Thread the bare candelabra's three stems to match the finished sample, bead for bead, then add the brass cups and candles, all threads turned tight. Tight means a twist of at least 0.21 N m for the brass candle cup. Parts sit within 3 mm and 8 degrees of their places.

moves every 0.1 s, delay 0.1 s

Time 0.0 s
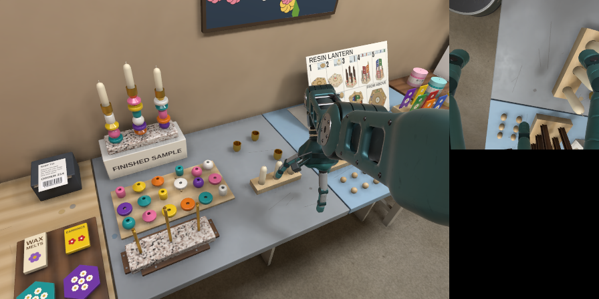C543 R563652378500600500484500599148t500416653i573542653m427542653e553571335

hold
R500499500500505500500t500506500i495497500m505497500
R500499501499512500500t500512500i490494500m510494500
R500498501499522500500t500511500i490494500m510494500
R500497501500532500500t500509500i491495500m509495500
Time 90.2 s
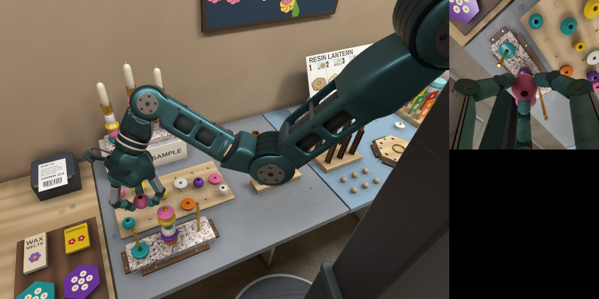C543 R453634342501600501567499574029t500478652i520512652m480512652e525601348

R494496482
R497498491499501501500
hold
hold
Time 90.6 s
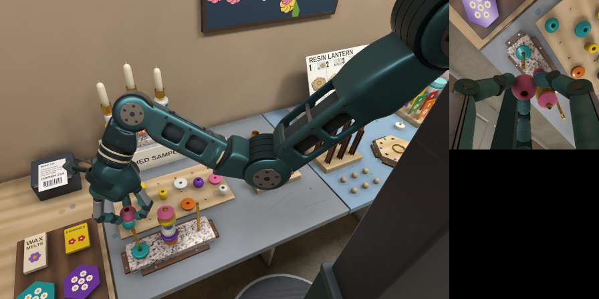C543 R451633337500600500567499574029t500478652i520512651m480512652e524600346

hold
R500510500
R500519500
R501523500
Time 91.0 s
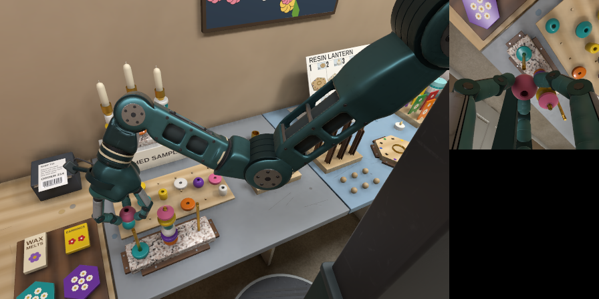C543 R451637337501600500567499574029t500478652i520512651m480512652e525601346

R500520500
R500516500
R500511500
R500508500
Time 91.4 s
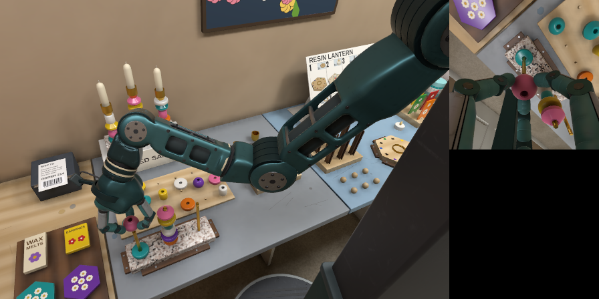C543 R451644337500600500567500574029t500478652i520512651m480512652e527602346

R500509500
R500515500
R501522500
R501533500
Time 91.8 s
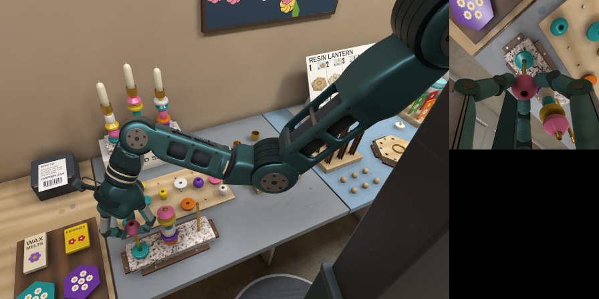C543 R451650337501600500567499574029t500478652i520512651m480512652e528603346

R500540500
R500537500
R500528500
R500518500
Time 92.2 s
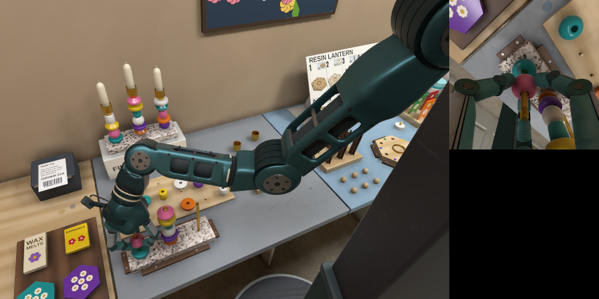C543 R451665337501600500567499574029t500478652i520512651m480512652e529604346

R500511500
hold
hold
hold
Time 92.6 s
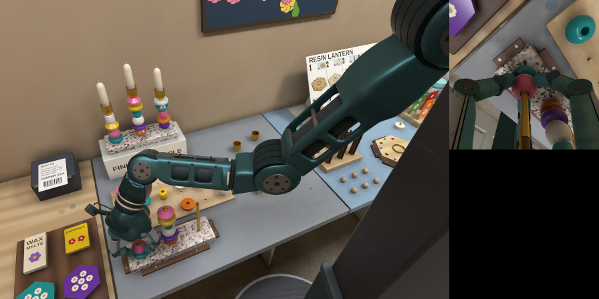C543 R451668337500600500567500574029t500478652i520512651m480512652e529604346

Rt500505498i494496497m507496497
Rt500501500i499500500m501500500
R501499500t500499500i501500500m499500500
R501497500t500498500i501501500m499501500
R500490500t500498500i502501500m498501500
R500481500t500497500i502501500m498501500
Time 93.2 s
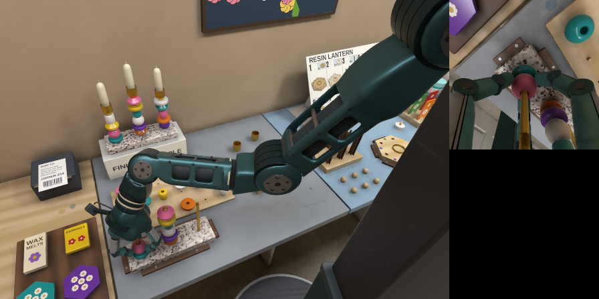C543 R451665337500600500567500574035t500475652i522513652m478513652e529604346

R501469501t500494500i505503500m495503500
R502460503t500494500
R503453507m496502500
R504451511
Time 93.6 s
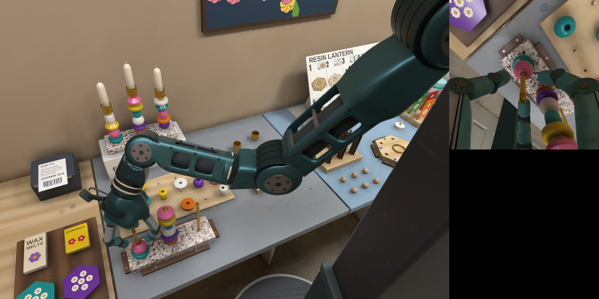C543 R452650338500600500567500574045t500469652i526515652m474515652e529604346

R509454519
R514462527
R518480536
R521499542
